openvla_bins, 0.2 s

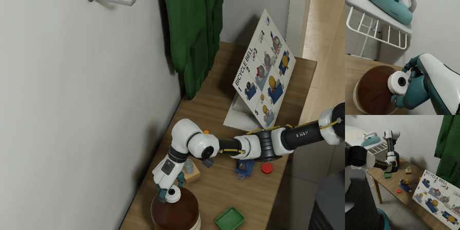R -2 242 1673, 9 59 80, -70 61 -37, 40, tips 15 9 124, 15 84 125, 6 43 74, -10 40 65, -21 39 59. Base. Camera 1727, -9 -61 -79

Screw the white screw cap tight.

128 127 128 122 87 74 107 128 128 128 128 128 128 128 128 128 128 128 128 128 128 128 128 128 128
